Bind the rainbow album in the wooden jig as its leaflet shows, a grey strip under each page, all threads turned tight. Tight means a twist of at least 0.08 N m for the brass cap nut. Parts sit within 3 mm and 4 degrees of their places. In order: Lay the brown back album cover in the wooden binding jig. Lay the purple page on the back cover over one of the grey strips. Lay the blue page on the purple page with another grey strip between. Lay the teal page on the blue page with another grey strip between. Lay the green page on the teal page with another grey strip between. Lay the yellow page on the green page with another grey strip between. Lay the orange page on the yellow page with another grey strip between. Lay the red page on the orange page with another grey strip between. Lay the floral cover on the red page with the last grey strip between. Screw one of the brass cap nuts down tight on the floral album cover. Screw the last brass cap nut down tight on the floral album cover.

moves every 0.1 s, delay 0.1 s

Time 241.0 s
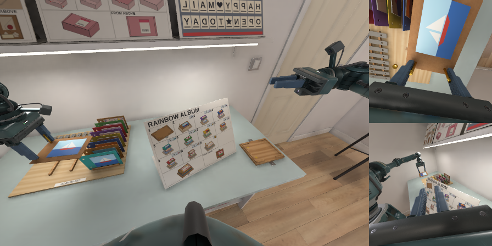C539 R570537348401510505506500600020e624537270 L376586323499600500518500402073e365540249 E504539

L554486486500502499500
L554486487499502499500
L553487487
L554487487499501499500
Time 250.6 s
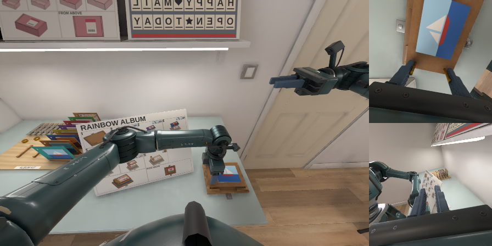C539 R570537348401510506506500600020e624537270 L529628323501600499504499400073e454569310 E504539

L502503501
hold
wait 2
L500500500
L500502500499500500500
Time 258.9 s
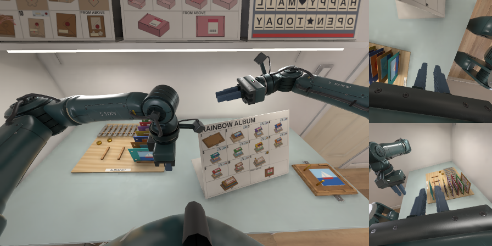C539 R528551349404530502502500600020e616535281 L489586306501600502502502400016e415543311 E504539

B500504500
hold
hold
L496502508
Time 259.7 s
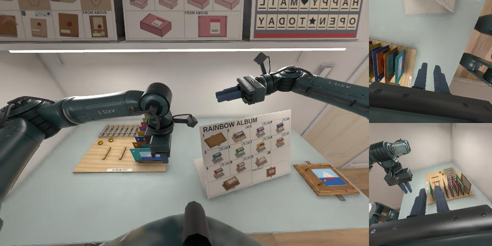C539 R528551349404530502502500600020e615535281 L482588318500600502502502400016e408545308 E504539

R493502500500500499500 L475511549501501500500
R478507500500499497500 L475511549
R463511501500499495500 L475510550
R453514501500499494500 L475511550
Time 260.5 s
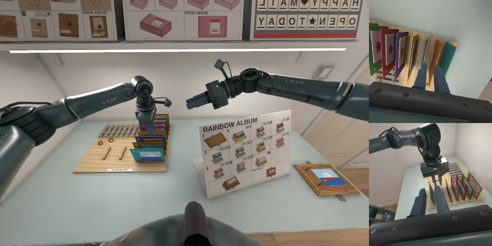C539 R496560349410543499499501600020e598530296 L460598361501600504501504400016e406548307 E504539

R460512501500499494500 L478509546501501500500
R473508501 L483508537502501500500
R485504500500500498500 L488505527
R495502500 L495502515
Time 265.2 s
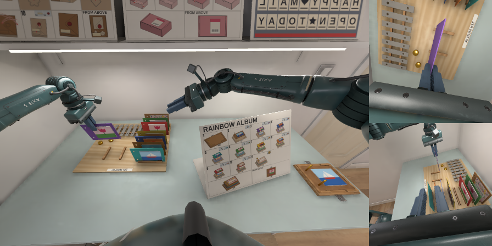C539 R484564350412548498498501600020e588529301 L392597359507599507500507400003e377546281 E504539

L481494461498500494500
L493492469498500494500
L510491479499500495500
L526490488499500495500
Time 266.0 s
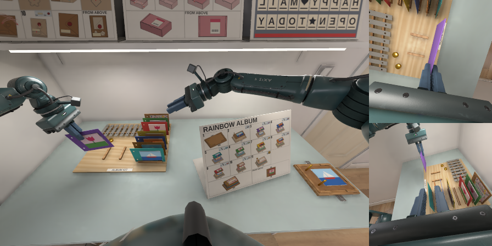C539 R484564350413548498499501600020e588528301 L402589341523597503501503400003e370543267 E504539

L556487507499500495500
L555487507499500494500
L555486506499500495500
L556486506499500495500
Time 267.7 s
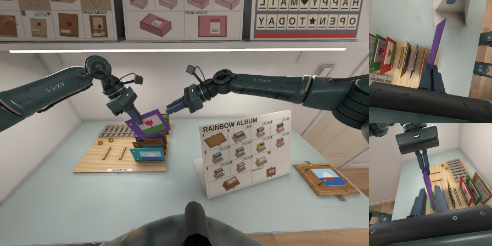C539 R483565349413548498498501600020e588529301 L457575347539592500501500400003e386542293 E504539

R484511493
R483511497
R484510499
R487508500
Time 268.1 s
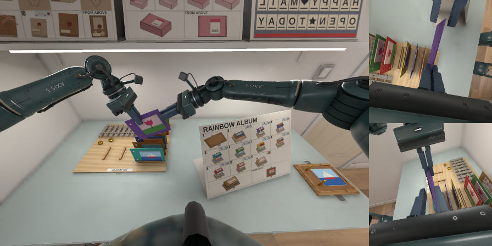C539 R475570346413548497498503600020e582531304 L457575347539592500501500400003e386543293 E504539

R493504500
hold
R500500500
R499500500500500500480
hold
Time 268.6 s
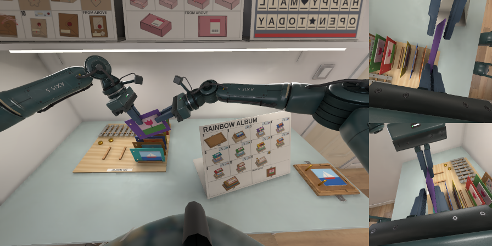C539 R473571346413548497498503600020e581532304 L457575347539592500501500400003e386542292 E504539

R500500500
hold
hold
hold
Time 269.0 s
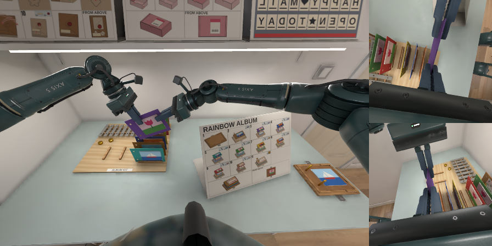C539 R473571346413548497498503600004e581532304 L457575347539592500501500400003e386542293 E504539

hold
hold
L500499500500500500518
hold
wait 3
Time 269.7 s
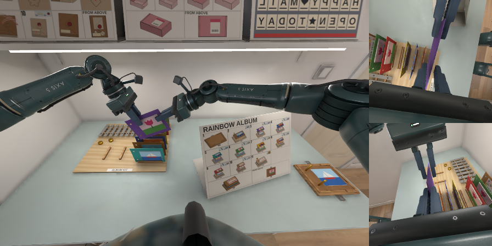C539 R473572346413548497498503600004e581532304 L457575347539592500501500400021e387542293 E504539

hold
L499498500
L496492500
L492485501
L487481502500498500500
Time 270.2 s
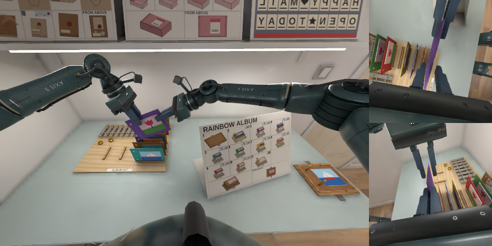C539 R473572346413548497498503600004e581532304 L457574347539592500501500400021e386542292 E504539

R504498497498500501500 L481487504501494499500
R511494492496501501500 L475500507501488499500
R521488484492503500500 L470513509501484499500
R532482476487504500500e534482482 L468520511501481499500
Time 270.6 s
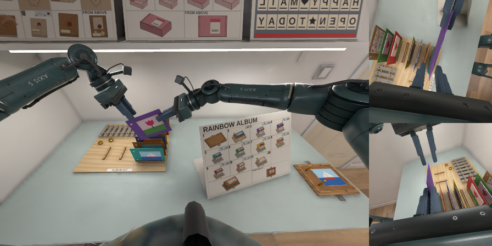C539 R476570343412548496500507600004e586530302 L447570349540592506513501401021e381541287 E504539

R539478470484504501500e540481476 L468522512501480500500
R542477469483505501500 L469523512501480500500
R542477469482505501500 L471524515501481499500
R542478468482504501500 L473524518502481499500
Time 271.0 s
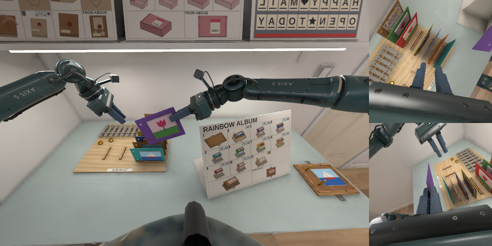C539 R492561331411545493507529595004e603523290 L433580354537591518541502409021e376544279 E504539

R542483470482504501500 L476525522502480499500
R543491473483505501500 L480526525501480499500
R543502478483505501500e530504465 L483527527501480499500
R543513482482505501500 L484527528502480500500
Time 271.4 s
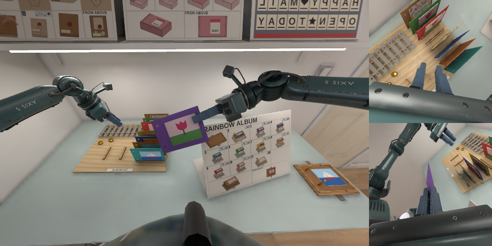C539 R508555320410542489513550586004e615522279 L425589363533590529562502422021e376546278 E504539

R543522485482505501500 L483527529502480500500
R544530487483505500500 L484527530501481499500
R544534489483505500500 L484527529501480499500
R544535490482505501500 L484527529502480500500
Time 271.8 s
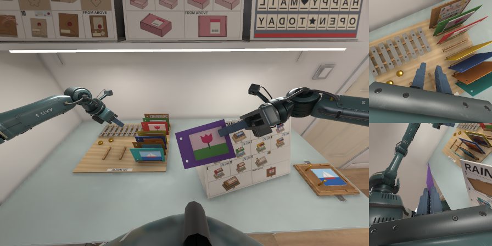C539 R528565313408537486519572567004e627531262 L417602376524589539584502446021e380551284 E504539

R543534490483505501500e511515477 L484527529502480500500
R543535490483505500500e508510480 L484527529502480499500
R543534490483505500500e507513481 L484526529502480499500e519509520
R543534490483505501500e507517482 L484527528501480499500
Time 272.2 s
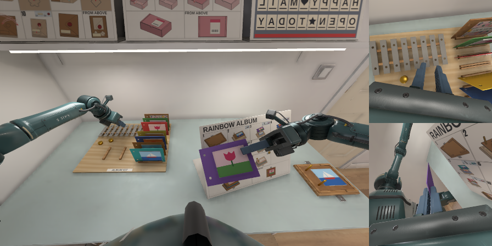C539 R547579308406532485522586545004e631537253 L410613388512588547596501473021e387555291 E504539

R543534490483505501500 L486523526501482500500
R543535490483505501500 L488522522501485500500
R542533490484505501500 L491515517501489500500
R540532490484505501500 L495508509501493500500
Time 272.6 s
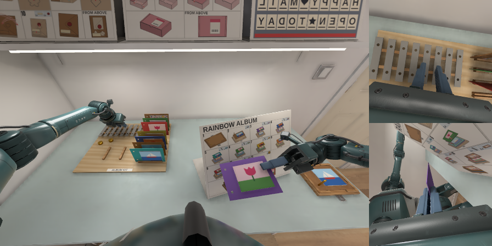C539 R565594304405526485523595520004e632542249 L404623399502587549600500496021e397560299 E504539

R534527492487504500500 L498502504
R524519494490503500500e499510501 L499501501
R514511497494501500500e499509500
R506506499
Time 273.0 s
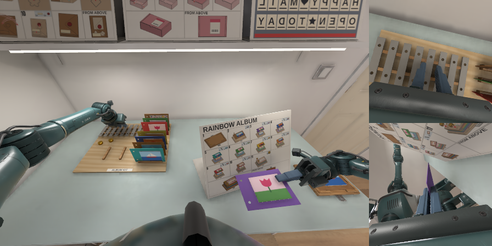C539 R578604301404523486523597502004e632546249 L403625400500587550600500500021e398560299 E504539

hold
hold
R500499500
hold
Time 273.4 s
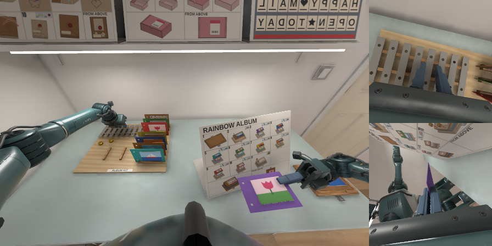C539 R579606300404523486523597501004e632547249 L403626400500587550600500500021e398560299 E504539

hold
L500503500
L499507500
L500512499
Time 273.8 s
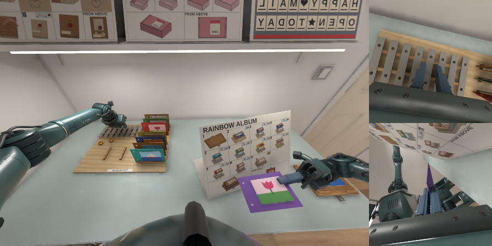C539 R579606300404523486523597501004e632547249 L403626400500587550600500500021e399561300 E504539

L500514499
L499513500
L499510500
L500506500
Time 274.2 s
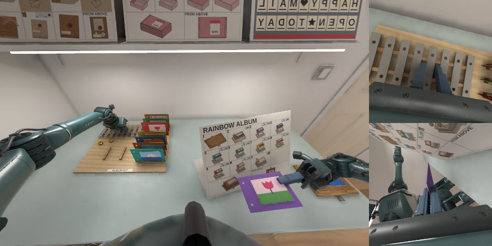C539 R579606300404523486523597501004e632547249 L402632400500587550600500500021e401564300 E504539

hold
hold
L500500500500500500487
hold
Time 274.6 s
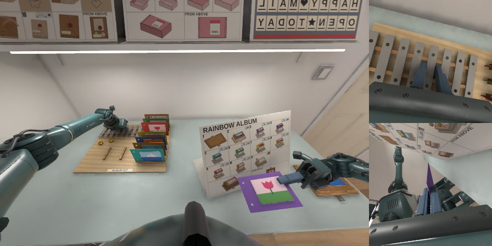C539 R579606300404523486523597501004e632547249 L402633400500587550600500500021e401564300 E504539

hold
hold
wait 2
L500497500
L500493499
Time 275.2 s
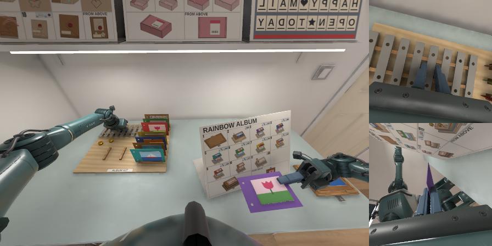C539 R579606300404523486523597501004e632547249 L402633400500587550600500500018e401564300 E504539

L499486497
L499477494
L498465486
L499457479
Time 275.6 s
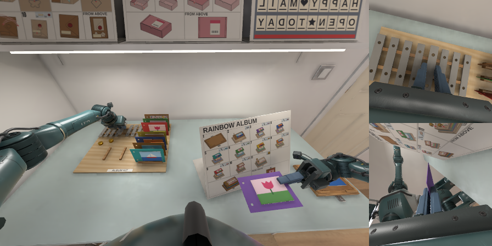C539 R579606300404523486523597501004e632547249 L402623397500586550600500500018e393559296 E504539

L498452476
L498452477
L499460480
L499470485
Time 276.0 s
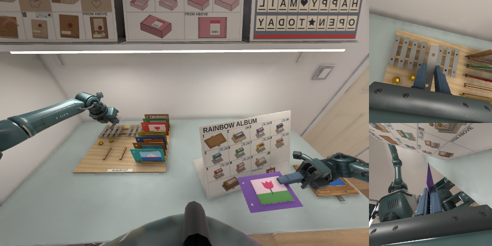C539 R579606300404523486523597501004e632547249 L401605388500586551600500501018e384552289 E504539

L500483491
L500492496
L500498499
hold
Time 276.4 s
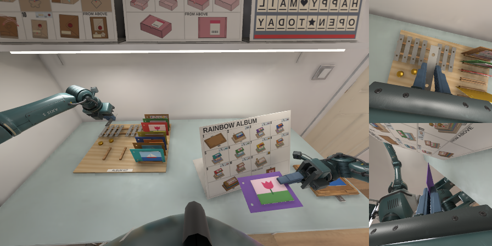C539 R579606300404523486523597501004e632547249 L401599385500587550600500500018e380549285 E504539

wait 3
B500499500
B500496500
B500493500
L501499500 B501489500
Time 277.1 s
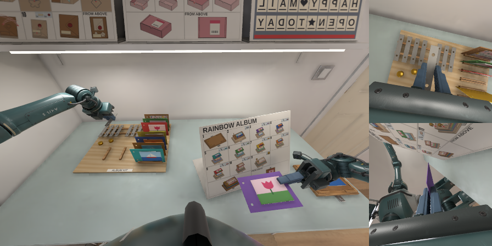C539 R579605300404523486523597501004e633547249 L401599385500587550600500500018e381549285 E504539

B501486500
B501484500
B501481500
B501478500
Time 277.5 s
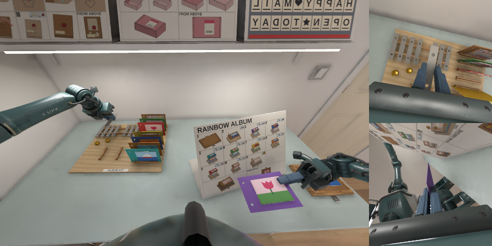C539 R579606300404523486523597501004e633547249 L401599385500587550600500500018e382549285 E504539

B501476500
B501474500
B501471500
B501469500
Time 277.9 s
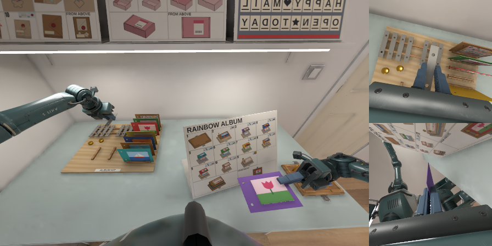C539 R579606300404523486523597501004e632547249 L401599385500587550600500500018e381549285 E504539

B501467500
B501465500
B502464500
B502463500
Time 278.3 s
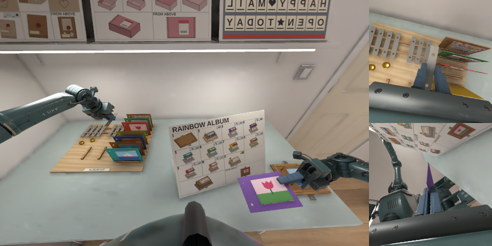C539 R579606300404523486523597501004e634547249 L401599385500587550600500500018e383549285 E504539

B502462500
B501460500
B502460499
B502459499
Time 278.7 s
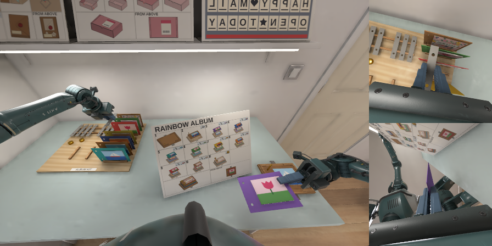C539 R579606300404523486523597501004e632547249 L401599385500587550600500500018e381549285 E504539

B502460500
B501460500
B501460500
B502460500
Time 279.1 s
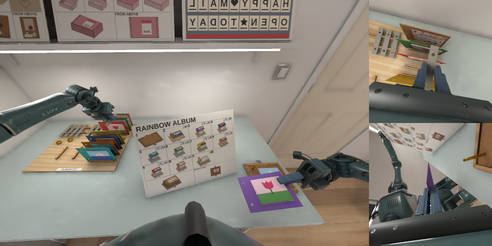C539 R579606300404523486523597501004e632547249 L401599385500587550600500500018e380549285 E504539

B502461500
B502462500
B502464500
B501465500
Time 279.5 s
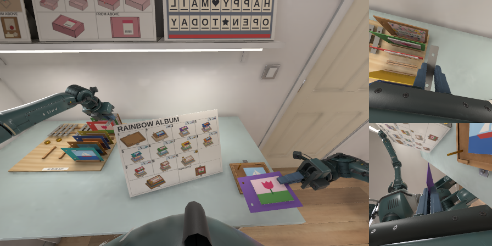C539 R579606300404523486523597501004e634547249 L401599385500587550600500500018e382549285 E504539

B501467500
B501468500
B502470500
B501473500
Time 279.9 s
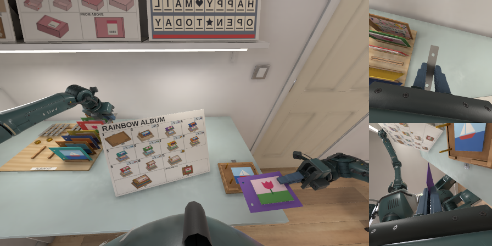C539 R579606300404523486523597501004e633547249 L401599385500587550600500500018e382549285 E504539

B501475500
B501478500
B501480500
B501483500
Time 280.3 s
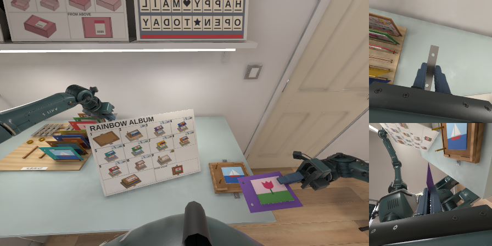C539 R579606300404523486523597501004e633547249 L401598385500587550600500500018e381549285 E504539

B501485500
B500489500
B500492500
B500495500
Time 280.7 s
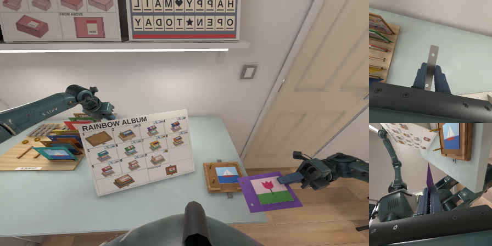C539 R579606300404523486523597501004e632547249 L401599385500587550600500500018e381549285 E504539

hold
hold
hold
hold
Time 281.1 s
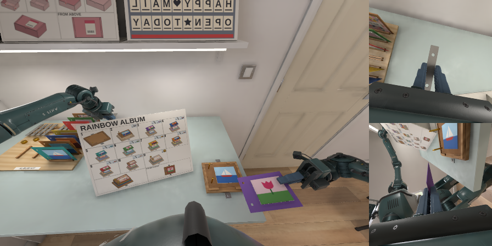C539 R579606300404523486523597501004e632547249 L401599385500587550600500500018e380549285 E504539

hold
R502502510 L499492496
R503503521 L497482490
R505505536 L496469483500499500500
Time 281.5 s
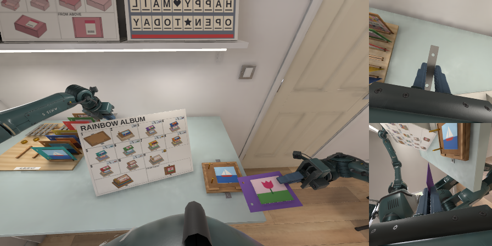C539 R580606303404523486523597501004e631548253 L401596384500587550600500501018e379547283 E504539

R507508547 L496460477
R508509551 L497457472
R507508547 L499457468
R505506535500501500500 L502460463
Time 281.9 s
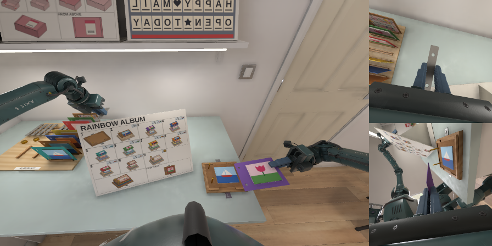C539 R583609322404523485523597501004e621556272 L400580373499586550600500502018e373542274 E504539

R503504523 L506462460
R502502511 L512467460499501500500
L518473461
L525481464
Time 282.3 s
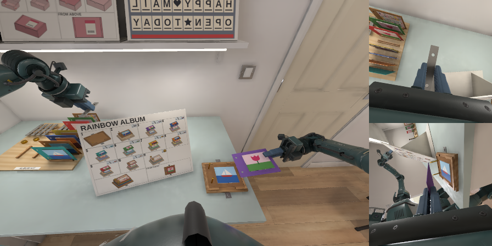C539 R584611331404523486523597501004e616559278 L403565357500586550600500501018e369539265 E504539

R500500500 L533488467
L540497471499499501500
L547502473
L550505474500499500500e508495518
